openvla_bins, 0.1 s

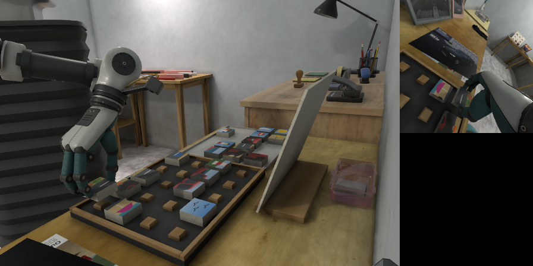R -186 92 513, 6 95 29, -53 28 -80, 40, tips 15 19 124, 24 74 125, 6 74 125, -10 43 56, -22 42 50. Base. Camera 292, -5 -95 -29

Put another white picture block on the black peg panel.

128 131 130 128 128 128 66 128 128 128 128 128 128 128 128 128 128 128 128 128 128 128 128 128 128
